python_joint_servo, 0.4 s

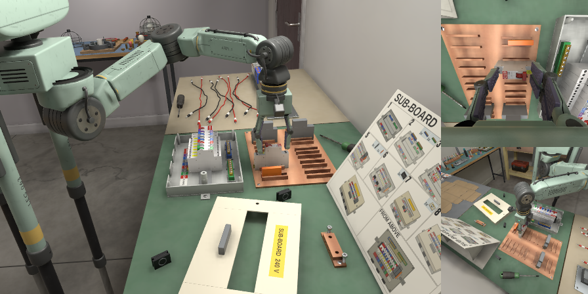R joints -55 107 87 101 -107 -90 -136, 723 29 84, -1 0 -100, -100 0 1, 62. Torso joints 616. Base. Camera 587 -812 527, -1 88 -47, 100 -3 -6
arm.servo_j([-0.967, 1.870, 1.521, 1.761, -1.876, -1.569, -2.375])
arm.gripper.move(0.062)
torso.move(0.616)
base.move(0.000, 0.000, 0.000)

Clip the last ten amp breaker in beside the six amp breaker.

arm.servo_j([-0.968, 1.867, 1.541, 1.770, -1.868, -1.547, -2.377])
